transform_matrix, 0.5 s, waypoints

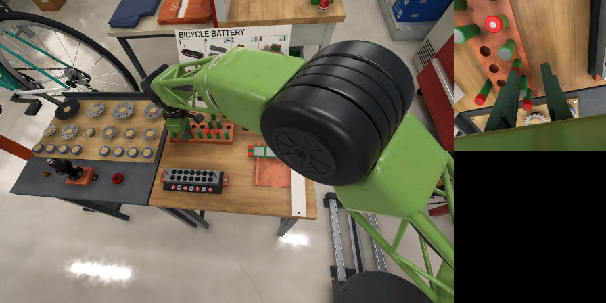R 1058 89 82, 0 0 -100, -64 77 0, 30. Camera 595 225 727, 41 -25 -88, -69 -71 -12
matrix: -0.769 -0.640 0.001 1.058 -0.640 0.769 0.002 0.089 -0.002 0.001 -1.000 0.082; gripper: 0.030

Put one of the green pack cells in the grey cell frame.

matrix: -0.769 -0.639 0.006 1.080 -0.639 0.769 0.001 0.073 -0.005 -0.003 -1.000 0.081
